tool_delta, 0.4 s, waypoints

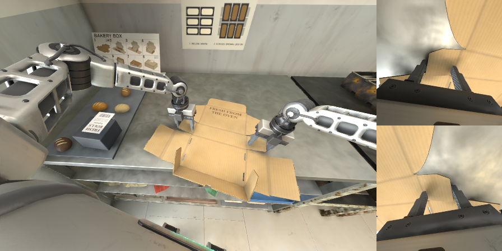R 297 459 291, -14 99 5, 93 15 -33, 60. L -14 460 399, 13 99 -4, 93 -14 -33, 60. Base. Head 19 49. Camera 478, 0 75 66, 100 0 0

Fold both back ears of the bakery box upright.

R500500500500500500489 L500500500502500500490 B500500500 E500500
